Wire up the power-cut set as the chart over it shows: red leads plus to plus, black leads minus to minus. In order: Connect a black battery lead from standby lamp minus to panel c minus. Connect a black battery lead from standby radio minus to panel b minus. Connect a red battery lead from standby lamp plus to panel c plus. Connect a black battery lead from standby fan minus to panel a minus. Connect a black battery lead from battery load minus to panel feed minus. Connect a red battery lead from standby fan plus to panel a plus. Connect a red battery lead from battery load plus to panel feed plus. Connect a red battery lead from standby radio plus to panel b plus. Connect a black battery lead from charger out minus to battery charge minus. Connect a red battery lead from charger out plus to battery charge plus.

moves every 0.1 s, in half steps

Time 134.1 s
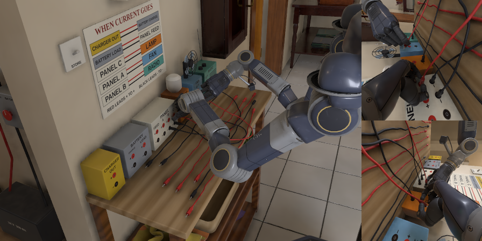C533 R513674564430563534456500410001t516535606i520557609m507545563r489543555l478542551e604671521 L484679540435568534453500411008t519470606i518437607m506457568r490459560l478459553e526653428

L504498498m500500506r500501503l500500504
L504496498i500499501m500500505r500500502l500500503
Rt503509495 L504496500m500500502r500500502l500500502
Lm500500502r500500502
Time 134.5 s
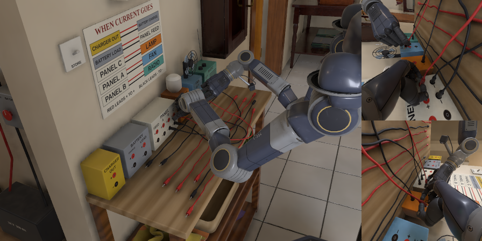C533 R513674564430563534456500410001t517535606i520557609m507545563r489543555l478542551e604671521 L485679540436569534453500412009t518470606i518436608m506457573r490459563l478460558e526653428

Lr500500502
L504498498r500500502l501500501
L505496497r500500502
L507494496499500498500r500500502
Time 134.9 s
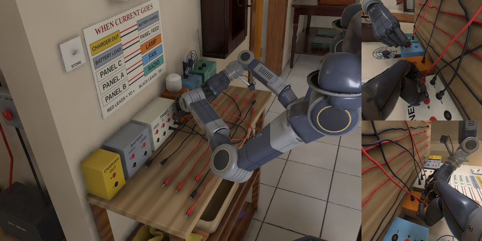C533 R513674564430563534456500410001t517535606i520557609m507545563r489543555l478542551e604671521 L485678540436569534453500411009t518470606i518436608m506457574r490459565l479460559e526653428

L510492493498500496500l500501501
L513490491497500495500
L511492492497500495500
L510494493498500496500
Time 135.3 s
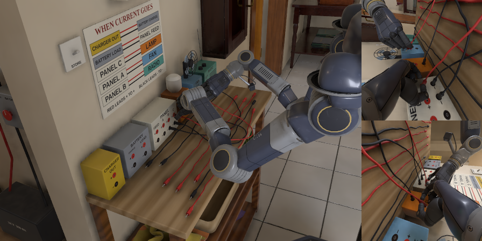C533 R513674564430563534456500410001t517535606i520557609m507545563r489543555l478542551e604671521 L487677539438572533453500412009t518470606i518436608m506457574r490459566l479461560e526653427

L506496495
hold
hold
L502498499
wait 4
L501504497502500504500
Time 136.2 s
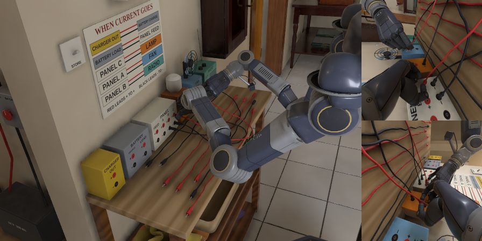C533 R513674564430563534456500410001t517535606i520557609m507545563r489543555l478542551e604671521 L488677538438572532453500411009t518470606i518436608m506457574r490459566l479461560e526653427

L501508497503500505500
L501508497
L501506497
L501506497
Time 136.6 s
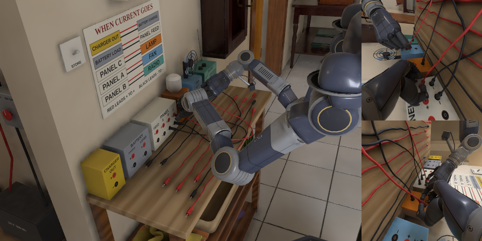C533 R513674564430563534456500410001t517535606i520557609m507545563r489543555l478542551e604671521 L488679538437570533453500412009t518470606i518436608m506457574r490459566l479461560e527654426

L502504499
L502502499
hold
hold
hold
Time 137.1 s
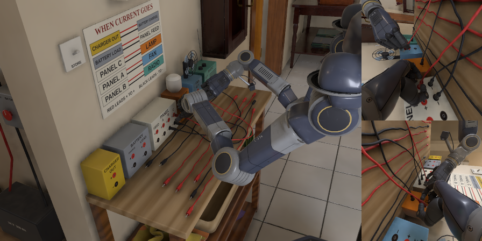C533 R513674564430563534456500410001t517535606i520557609m507545563r489543555l478542551e604671521 L488680538437570533453500411009t518470606i518436608m506457574r490459566l479461560e527654426

Rt503509496i500491494 Lt499495500i500505500
hold
L502498499501500502500i501506500
Lt500498500i501506500
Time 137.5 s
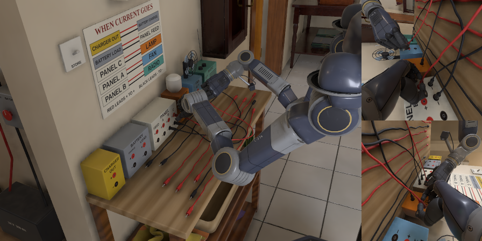C533 R513674564430563534456500410002t519534607i519556607m507545563r489543555l478542551e604671521 L488680538436570533453500411002t517466606i518441608m506457574r490459566l479461560e527654426

Li501506500
Lt500500499i500503498
Lt501493495i501508494m500500498r500500498l500500498
Lt502485491i503513490m500500497r500500497l501500497
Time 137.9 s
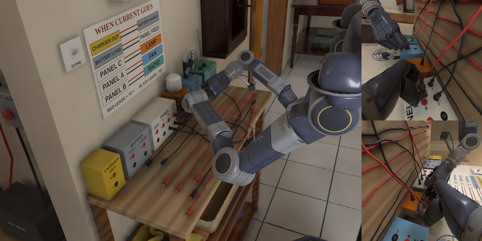C533 R513674564430563534456500410002t519534607i519556607m507545563r489543555l478542551e604671521 L488680538436569533453500411001t517466606i518444608m506457574r490459566l478461559e527654426

Lt503482489i504516488m500500497
Lt502483490i504517489m500500497r500500497l501499497
Rt500510494 Lt502487493i503513493m500500497r500500497
Lt501490495i502510495m500500497l500500498
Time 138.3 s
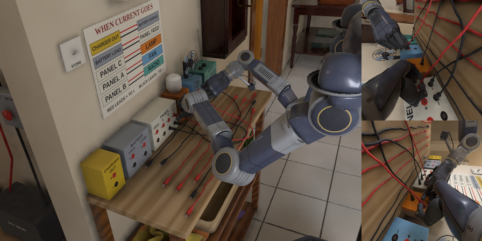C533 R513674564430563534456500410002t519534607i519556607m507545563r489543555l478542551e604671521 L488679538436569533453500412001t517466607i518444608m507456570r490460562l479460555e527654426

L496498497m500500497r500500497l500500498
L488498499501500502500m500500497l500500498
L481496503502500504500t501489494i502511494m500500497r500499497l500499498
L477496503t501487493i502513492m500500497l500499498
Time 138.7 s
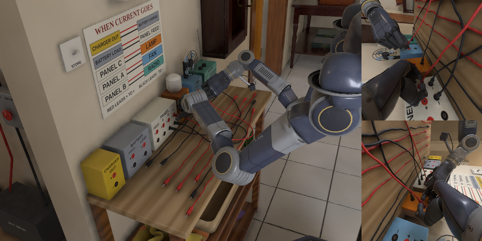C533 R513674564430563534456500410002t519534607i519556607m507545563r489543555l478542551e604671521 L487679539436569534453500412001t519466606i519443608m507456566r490459559l479460553e527654427

L477496503t500485492i503515491r500499498
L477498503t500483491i503517489m500499498l500499499
L477498503t500482490i502519487r499499499l500499499
L479498500t501480488i504520485m500499499
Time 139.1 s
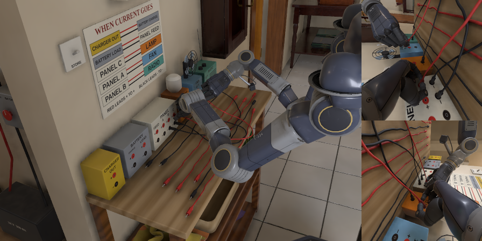C533 R513674564430563534456500410002t519534607i519556607m507545563r489543555l478542551e603671521 L485679540436569534453500412001t519466606i519443609m507455563r490458557l478459551e526653428

L483498498r499499499
Lr500499499
L485498497
Rt499511494i502492496 L491498496
